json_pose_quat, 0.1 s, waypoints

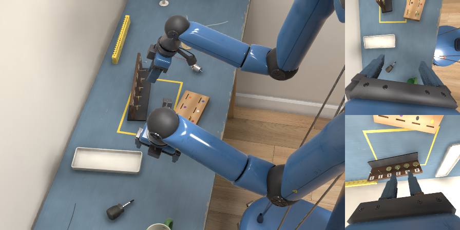R 527 -361 156, 40 -4 -91, 10 100 0, 31. L 505 -17 227, 13 -31 -94, -91 34 -23, 94. Base. Camera 412 775 1401, 3 -61 -79, -100 2 -6
{"right": {"position": [0.527, -0.361, 0.156], "rotation": [0.207, 0.049, 0.977, -0.009], "gripper": 0.031}, "left": {"position": [0.505, -0.017, 0.227], "rotation": [0.034, 0.551, -0.817, 0.166], "gripper": 0.094}, "base": [0.000, 0.000, 0.000]}

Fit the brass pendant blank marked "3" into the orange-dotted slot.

{"right": {"position": [0.535, -0.349, 0.111], "rotation": [0.113, 0.049, 0.992, -0.005]}, "left": {"position": [0.505, -0.017, 0.228]}}
